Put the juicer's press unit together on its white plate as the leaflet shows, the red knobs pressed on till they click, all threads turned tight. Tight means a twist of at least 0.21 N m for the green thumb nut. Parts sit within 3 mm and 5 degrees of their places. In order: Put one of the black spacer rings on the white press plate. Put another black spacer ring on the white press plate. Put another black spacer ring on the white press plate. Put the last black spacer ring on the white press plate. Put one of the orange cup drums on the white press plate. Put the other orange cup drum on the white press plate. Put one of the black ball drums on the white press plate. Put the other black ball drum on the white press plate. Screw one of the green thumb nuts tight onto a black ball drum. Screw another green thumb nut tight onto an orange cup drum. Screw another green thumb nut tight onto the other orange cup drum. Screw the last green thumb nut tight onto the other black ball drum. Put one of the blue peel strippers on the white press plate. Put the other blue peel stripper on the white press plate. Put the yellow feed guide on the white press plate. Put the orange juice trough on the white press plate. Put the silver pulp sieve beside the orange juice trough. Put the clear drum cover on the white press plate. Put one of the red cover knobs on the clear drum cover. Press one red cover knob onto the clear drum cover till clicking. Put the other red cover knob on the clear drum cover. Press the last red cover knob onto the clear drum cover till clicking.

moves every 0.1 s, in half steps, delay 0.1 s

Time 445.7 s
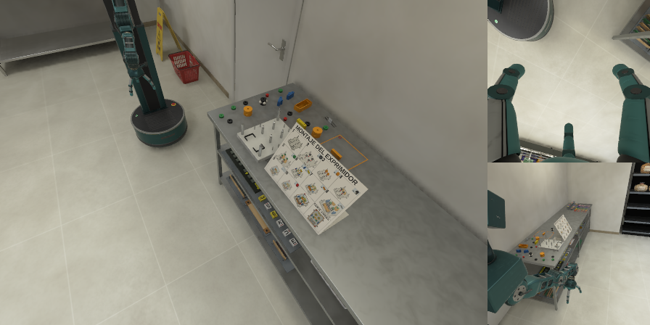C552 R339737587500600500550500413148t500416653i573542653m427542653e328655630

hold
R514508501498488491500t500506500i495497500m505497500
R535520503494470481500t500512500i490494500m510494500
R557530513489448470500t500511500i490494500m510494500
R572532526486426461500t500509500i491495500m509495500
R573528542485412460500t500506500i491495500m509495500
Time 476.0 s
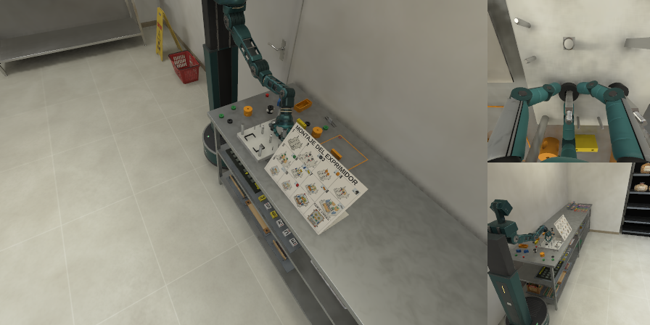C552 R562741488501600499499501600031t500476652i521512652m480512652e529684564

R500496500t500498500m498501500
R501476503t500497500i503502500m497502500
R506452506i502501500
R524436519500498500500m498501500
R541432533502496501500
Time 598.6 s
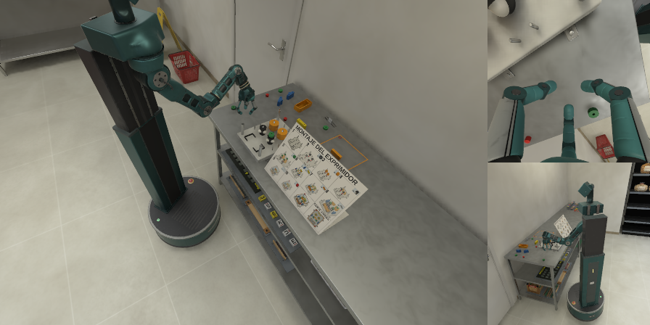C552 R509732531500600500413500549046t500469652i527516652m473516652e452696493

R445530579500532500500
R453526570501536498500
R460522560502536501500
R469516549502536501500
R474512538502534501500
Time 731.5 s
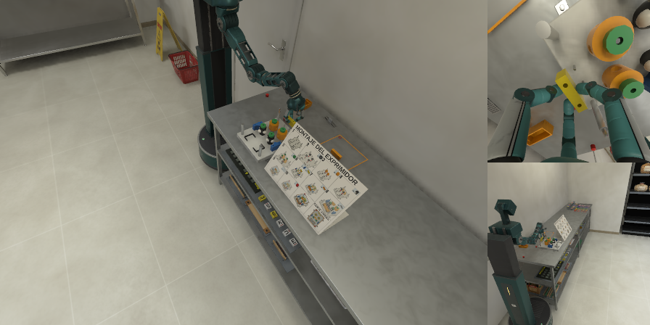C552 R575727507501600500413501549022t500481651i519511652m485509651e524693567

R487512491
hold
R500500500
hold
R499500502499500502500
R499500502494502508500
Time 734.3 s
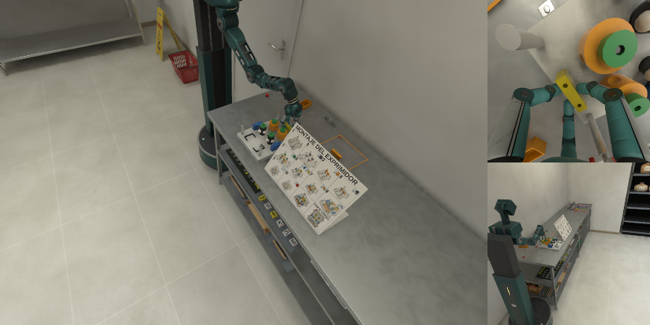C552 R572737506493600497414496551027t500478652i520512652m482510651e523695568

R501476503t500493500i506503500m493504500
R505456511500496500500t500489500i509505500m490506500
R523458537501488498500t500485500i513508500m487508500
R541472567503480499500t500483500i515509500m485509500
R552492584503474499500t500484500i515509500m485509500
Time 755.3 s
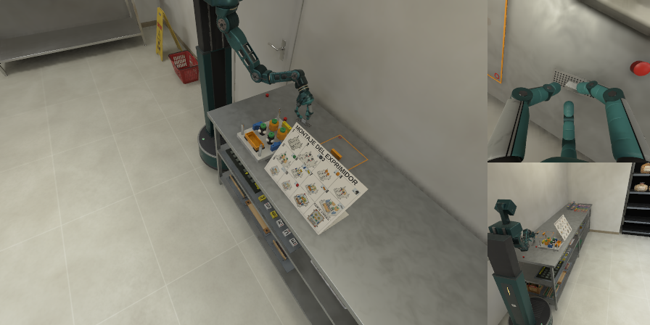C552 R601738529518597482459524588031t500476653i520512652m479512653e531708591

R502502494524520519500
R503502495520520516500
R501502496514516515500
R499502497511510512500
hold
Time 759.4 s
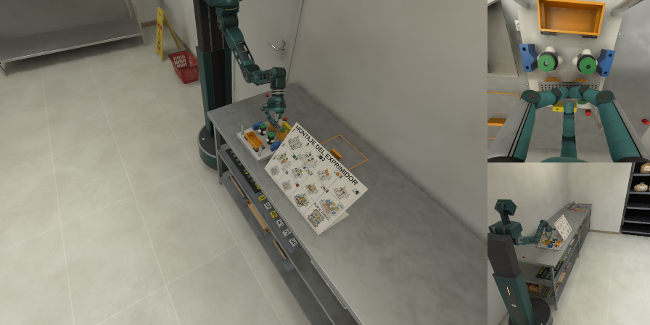C552 R545717491500600500493500600006t500490650i508505649m487508652e516690560

R416514445500506500500
R424532452499504502500
R438546460499504502500
R458548473
R477538484498502499500
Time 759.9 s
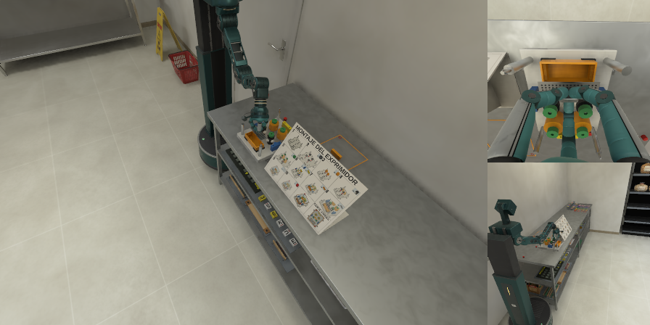C552 R524724478500600500498500600006t500490650i508505649m487508652e505688554

R492522494
R498508499
hold
hold
R500502500504500498500
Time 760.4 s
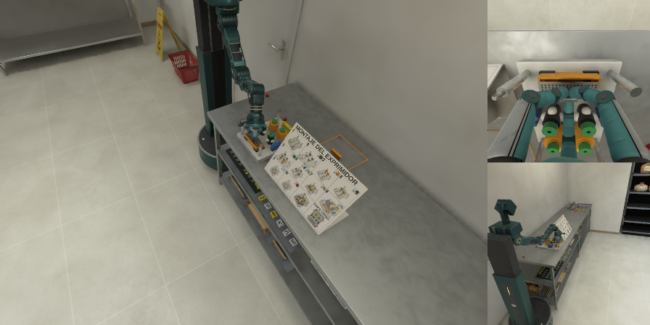C552 R521729476500600500499500600006t500490650i508505649m487508652e503689554

R499506497506498495500
R499506497
R500508500
R500510500
R500512500
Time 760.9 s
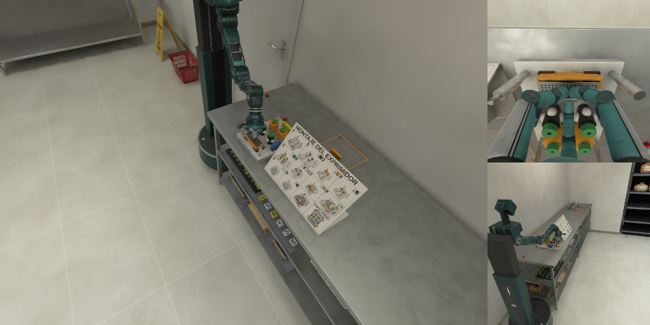C552 R521731475503600502498498600006t500490650i508505649m487508652e502688553

R500510500
R500510500
hold
hold
hold
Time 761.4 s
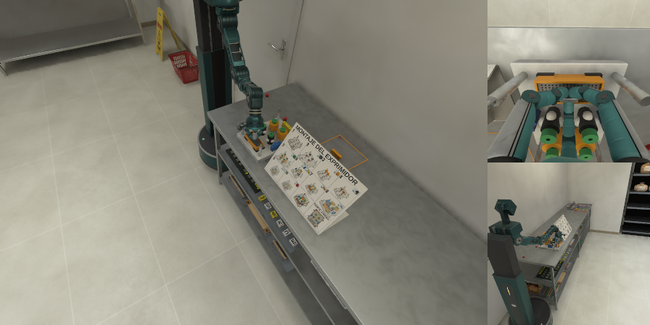C552 R521733475502600502498498600006t500491650i508505649m487508652e502689554

Rt500503498i495497497m511494494
Rt500498500i501500500m505497497
Rt500492502i507504502m499501499
Rt500491503i509505503m497502500
Rt500491503i509505503m497502501
R499496502t500494501m496502501
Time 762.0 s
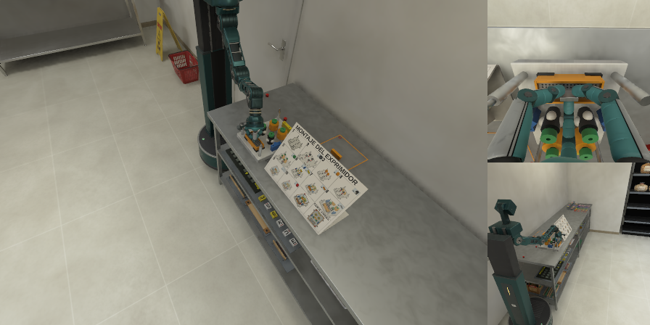C552 R521733475502600502498498600017t500483652i514508651m485509652e502689554

R501474506t500492500i507504501m493504501
R507452515499498497500t500488500i510506500m489506500
R523444540496494495500t500485500i514508500m486508500
R536450571494492491500t500483500i516509500m484509500
R549464592492490490500t500483500i516509500m484509500
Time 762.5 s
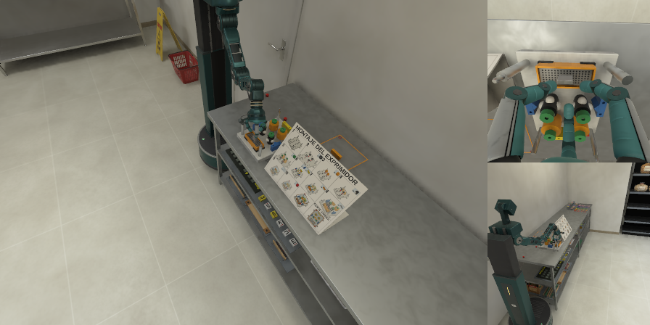C552 R524724481505600500496500600049t500466653i528516653m472516653e503691555

R551478598491488489500
R553486599491486489500
R553486599494486488500i503502500m497502500
R553486600494486488500
R553486600491484489500
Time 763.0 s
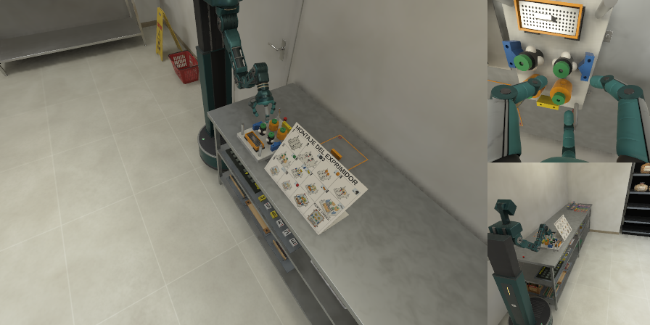C552 R538718506516598492485510598078t500452653i541524653m459524653e506707569

R553486599488482489500
R553486599488482489500
R553486599490482490500
R554486598490480490500
R552486597487480491500
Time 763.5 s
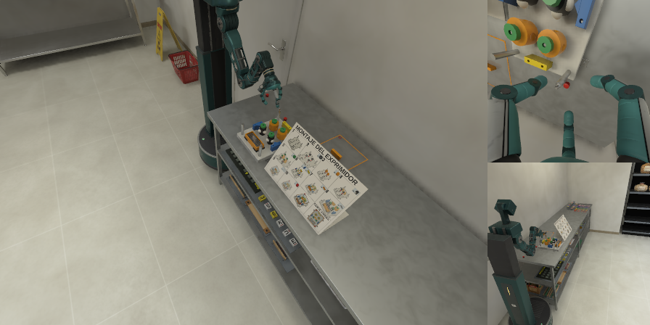C552 R552713532527595484472523593079t500452653i542524653m458524653e510717585

R551486598487480491500
R551486598486478493500
R552486597484478491500
R550486593484480491500
R545488587486480493500
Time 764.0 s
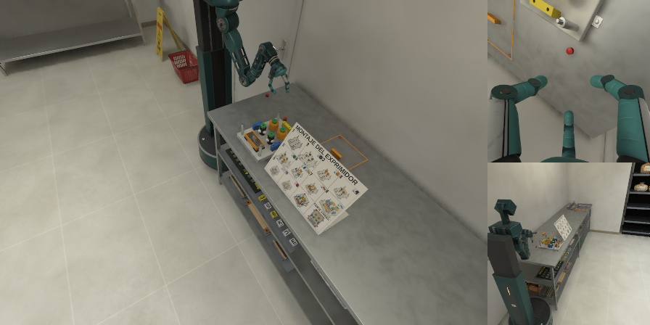C552 R566710557538590477458539582079t500452653i542524653m458524653e513723601

R536492568488484496500
R526494547492488497500
R513496523497494498500
hold
R500500500
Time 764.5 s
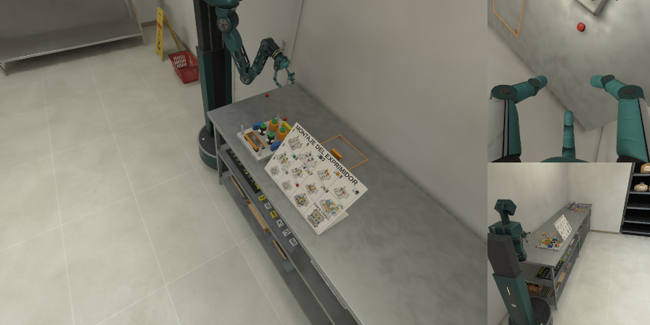C552 R573708570543587474451547573079t500452653i542524653m458524653e514725610

hold
B499500500
B490500500
B477500500
B467500500
B469500501
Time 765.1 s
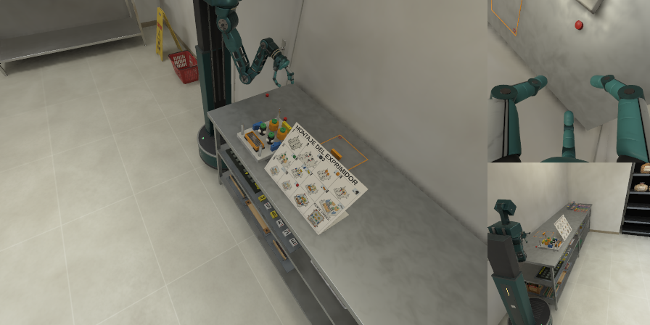C552 R572708573543587475451546574079t500452653i542524653m458524653e512725614

B482500501
B495500498
B501500493
B502500487
B501500481
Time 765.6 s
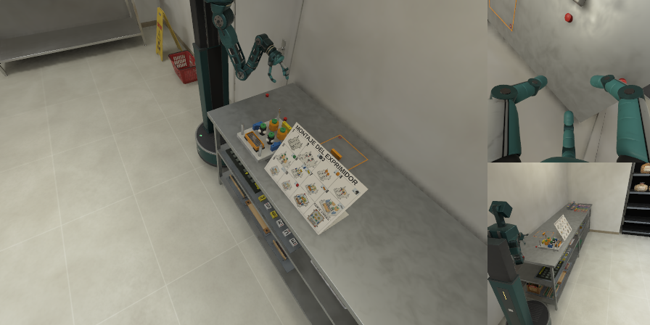C552 R566708580543587474451546574079t500452653i542524653m458524653e507725621

B500500475
R495496504 B499500470
B500500465
B500500459
R500502496 B500500454
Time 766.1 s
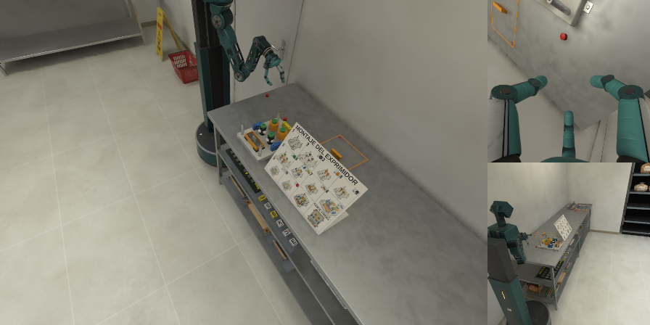C552 R558707571540587470458546578079t500452653i542524653m458524653e504725617

B500500449
B500500445
B500500441
B500500437
B500500432
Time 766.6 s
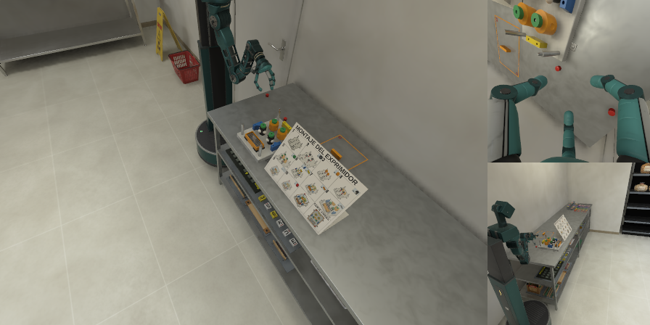C552 R541707554534587463474546585079t500452653i542524653m458524653e496725610

B500500428
B500500425
B500500422
B500500420
B500500417
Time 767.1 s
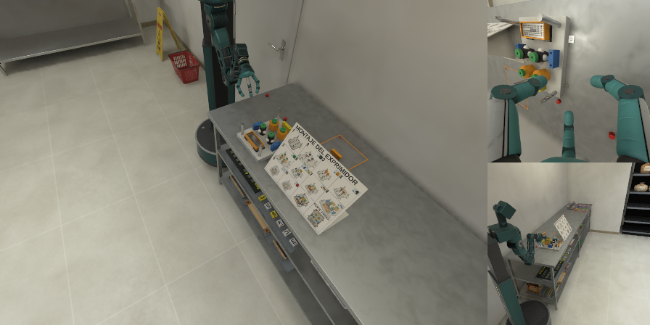C552 R512708537523587456497546589079t500452653i542524653m458524653e483725603

R498500500 B500500415
B500500414
B500500413
B500500411
B500500410
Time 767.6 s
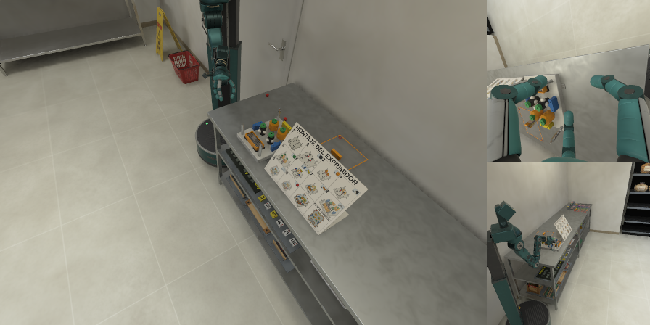C552 R474708528508587451524546585079t500452653i542524653m458524653e467725599

B500500411
B500500411
B500500412
B500500413
B500500414
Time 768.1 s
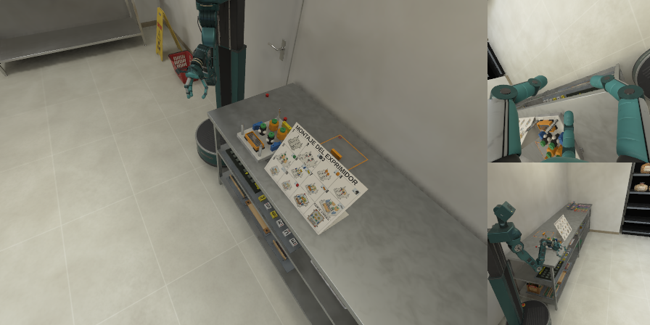C552 R433708531492587451550546573079t500452653i542524653m458524653e449725601

B500500416
B500500418
B500500421
B500500424
B500500427
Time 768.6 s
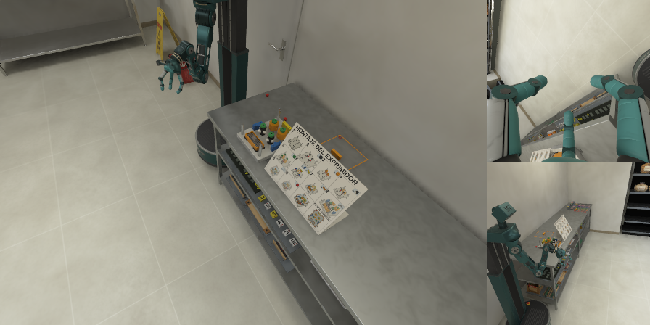C552 R398708546477587455570546554079t500452653i542524653m458524653e434725607

B500500430
B500500434
R501500498 B500500439
B500500443
B500500447
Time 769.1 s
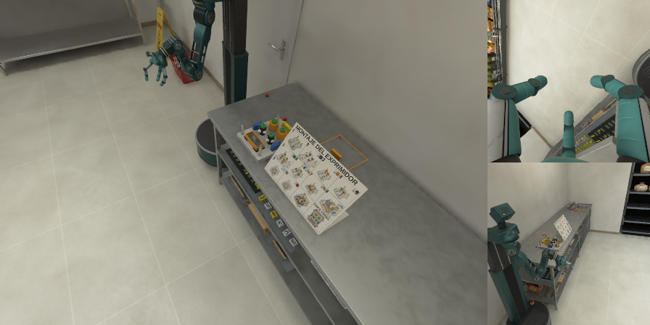C552 R373708565467587462581546535079t500452653i542524653m458524653e423725616

B500500452
B500500458
B500500463
B500500468
B500500473
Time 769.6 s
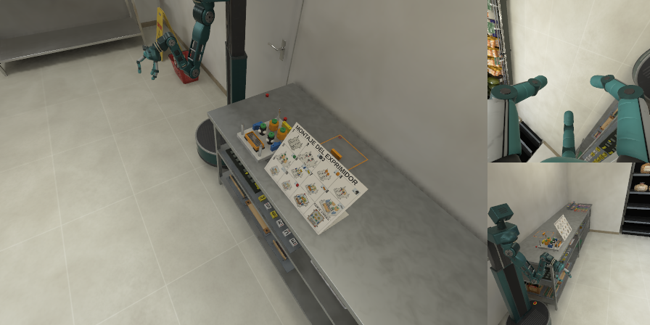C552 R360708582461587468586546521079t500452653i542524653m458524653e418725623

B500500479
R502500498 B500500485
B500500490
hold
B503500502
